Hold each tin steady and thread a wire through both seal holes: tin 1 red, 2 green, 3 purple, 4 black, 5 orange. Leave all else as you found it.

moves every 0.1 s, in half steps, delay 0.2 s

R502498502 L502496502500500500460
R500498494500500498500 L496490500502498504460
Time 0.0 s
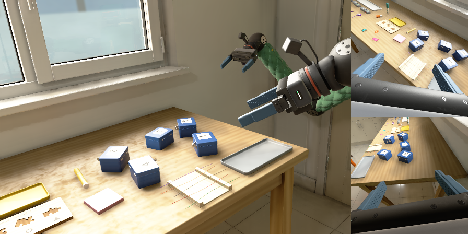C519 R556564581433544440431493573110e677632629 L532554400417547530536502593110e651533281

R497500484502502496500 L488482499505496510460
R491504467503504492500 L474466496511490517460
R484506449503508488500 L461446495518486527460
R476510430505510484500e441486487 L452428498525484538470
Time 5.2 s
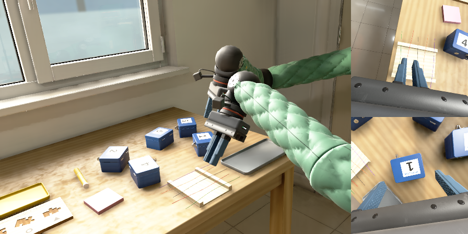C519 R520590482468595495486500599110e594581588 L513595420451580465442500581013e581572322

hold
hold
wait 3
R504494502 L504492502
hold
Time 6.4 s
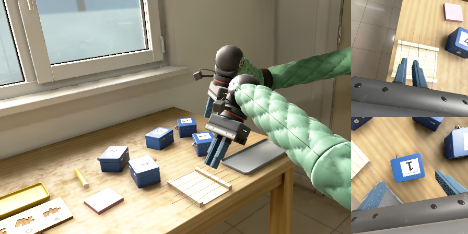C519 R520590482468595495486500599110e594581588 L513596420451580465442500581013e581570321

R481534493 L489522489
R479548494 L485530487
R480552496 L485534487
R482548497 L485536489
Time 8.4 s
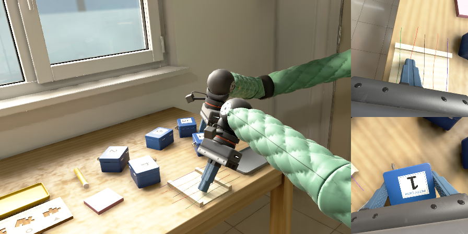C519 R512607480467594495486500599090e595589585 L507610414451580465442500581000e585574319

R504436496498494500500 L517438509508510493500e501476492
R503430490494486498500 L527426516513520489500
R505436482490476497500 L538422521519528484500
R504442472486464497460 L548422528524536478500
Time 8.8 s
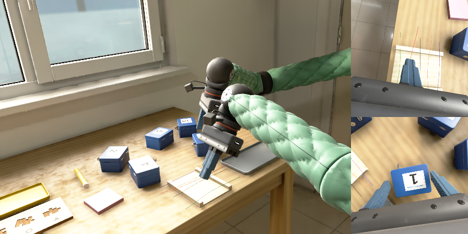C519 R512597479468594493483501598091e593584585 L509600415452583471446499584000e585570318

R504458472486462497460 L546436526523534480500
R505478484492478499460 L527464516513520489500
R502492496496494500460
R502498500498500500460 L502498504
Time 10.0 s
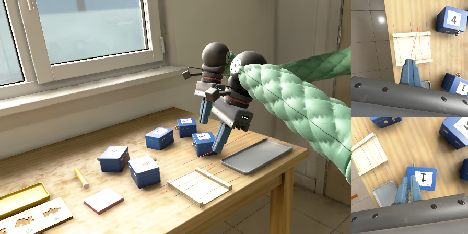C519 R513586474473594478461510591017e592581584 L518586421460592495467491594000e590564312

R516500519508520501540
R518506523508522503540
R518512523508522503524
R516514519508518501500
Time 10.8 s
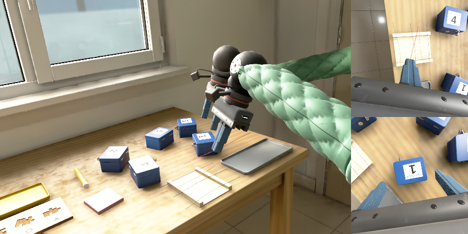C519 R518590480468594494484500599110e593579587 L518586421460592495467491594000e590564312

hold
hold
R500504500
R496512498
R492524499
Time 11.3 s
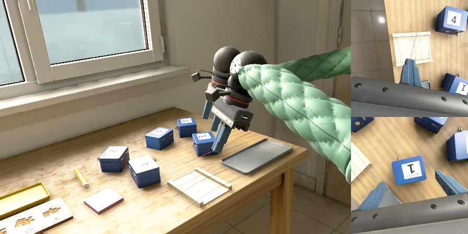C519 R518591481467594496486500599110e593580587 L518586421460592495467491594000e590564312

R490534497
R486546497
R484550497
R484546499
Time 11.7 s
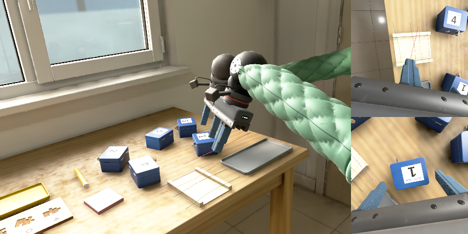C519 R516597480467594496486500599110e594582587 L518586421460592495467491594000e590564312

R488538499
R494522500
R498512500
hold
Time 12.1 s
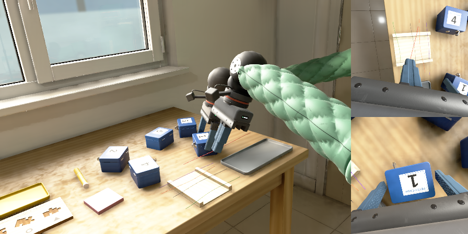C519 R513607479468594496486500599110e594587586 L518586421460592495467491594000e590564312

hold
R502496502
hold
R502496502500502500460
R502496502500502500460
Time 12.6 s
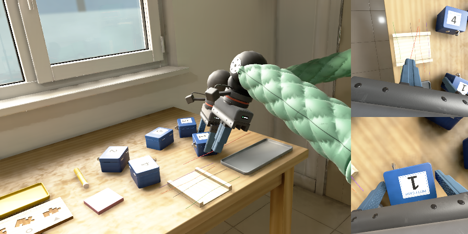C519 R512608479467594496486500599110e595587585 L518586421460592495467491594000e590564312

R502496502500500500460
R502496502500500500460
R502496500498500500490
R502496500498500500490
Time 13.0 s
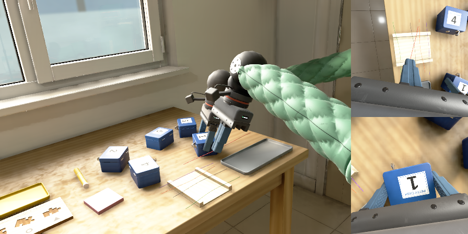C519 R512608479467594496486500599090e595587585 L518586421460592495467491594000e590564312

R502496502500500500490
R502488502
R502476500
R504456500
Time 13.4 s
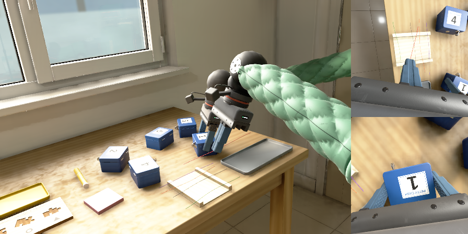C519 R512608479468594496486500599090e595587585 L518586421460592495467491594000e590564312

R504442500498496500500 L504494502
R504432494496488500500 L510490505504506498500
R505432486494480498500 L519482511508512495500
R508436475488470497500 L531470516513520493500
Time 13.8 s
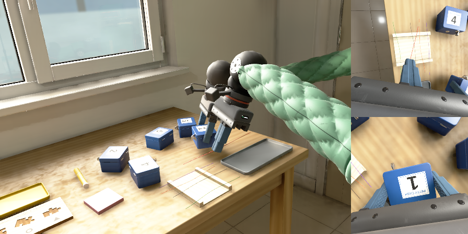C519 R512601479468594495485500599090e593584585 L518586421460592495467491594000e590564312

R512446469484460495500e495504486 L542460523521530492500
R513454465480452498500 L554448530529538490500
R515458461478446498500 L561440535533544489500
R515460459476444500500 L565436537536546493500
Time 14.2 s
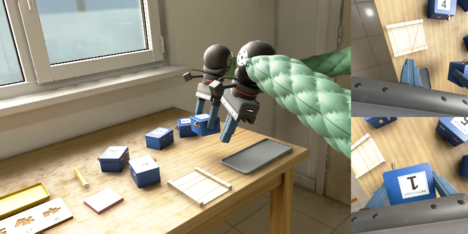C519 R514587473474594478460510591090e592580584 L525580424466593514484480597000e594562308

R515462459476446502500 L565436537538546495500
R513466465478454504500 L553442534536540497500
R512470471482462503500 L537452533530532500500
R509478481486472501500 L516468531522524500500
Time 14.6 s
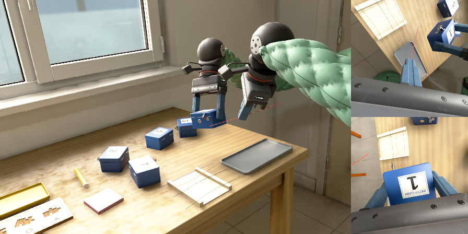C519 R517579464487588454428523566090e592583582 L538567432480587546514456589000e602559302

R507484487490482501500 L500482526514516499500
R504492496494492500500 L490494521508508499500
L485500517
L489502511
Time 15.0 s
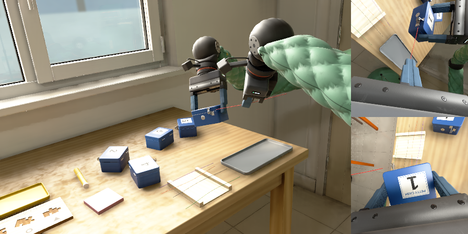C519 R518576460495583445417528549090e591585579 L540562438489579560527444579000e604560301

L494498506
hold
R502494500
L502498502
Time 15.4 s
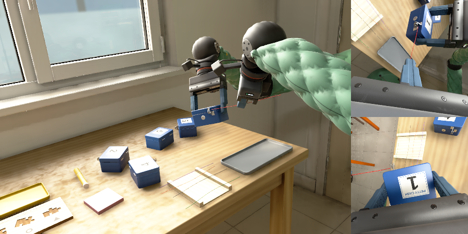C519 R518576460495583445417528549090e591586579 L538563439489579561527444578000e601561303

R502496502
hold
hold
L500498498
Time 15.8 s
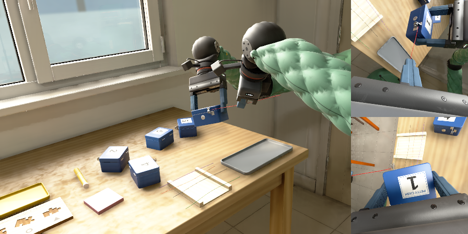C519 R518576460495583445417528549090e591585579 L538563439489579561527444578000e601561303

L500500494
L500500494
L500498498
L500498500
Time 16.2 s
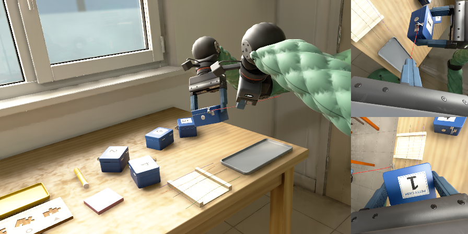C519 R518576460495583445417528549090e591586579 L537563438489579561527444578000e602561302

hold
L500498504
L496498506
L493500509
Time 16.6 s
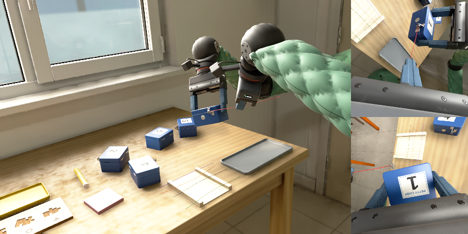C519 R518576460495583445417528549090e591586579 L537564438489579561527444578000e602561302

L489502509500500502500
L487508509505500508500
L485512509509502513500
L483516511512504519500e515508489
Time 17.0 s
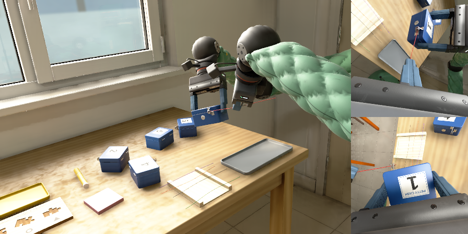C519 R518576460495583445417528549090e591586579 L534565440488578561528444578000e600562304

L477518516514506525500
L475516518516506525500
L473512518516504525500
L475508518516504523500
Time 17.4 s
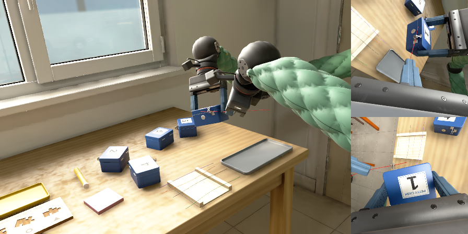C519 R518576460495583445417528549090e591586579 L530568442481571567537442572000e603563301

L477504520514504523500
L481502518512504519500
L487498513509504515500
L492496507507502510500
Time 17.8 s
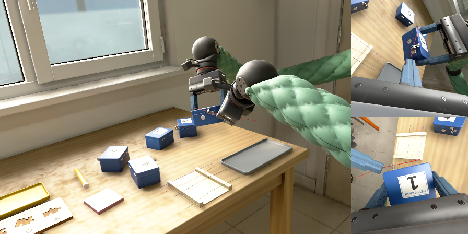C519 R518576460495583445417528549090e591586579 L524571446471558576551442563000e605566301

hold
L502496502
hold
hold
hold
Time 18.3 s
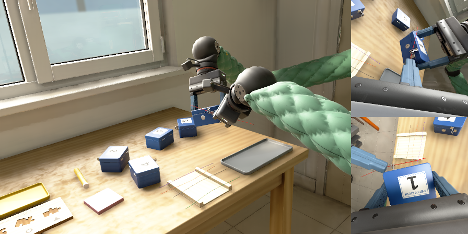C519 R518576460495583445417528549090e591586579 L522571447470553579555442560000e606568300

L502496502500500500510
L502496502500500500508
hold
hold
L506494498
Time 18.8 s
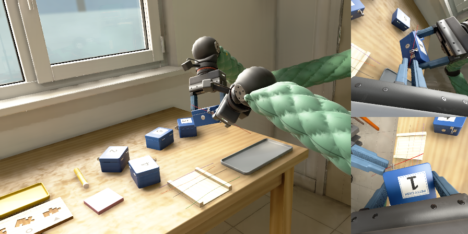C519 R518576460495583445417528549090e591586579 L522571447470553579555442560006e606568301

L507488489
L510484479498498498500
L512484471494494494500
R502496504500502500500 L509488465487486491500
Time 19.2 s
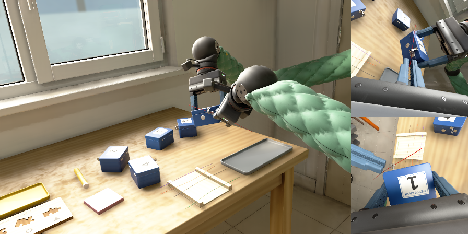C519 R518576460495583445417528549090e591586579 L523570445470554579554442561006e607567300

R501498510502510500500 L505496461481478485500
R499502518502522498500 L501510464475470482500
R496504524504534496500e507508510 L496522468470462478500
R495508533504546494500 L490532471466456479500
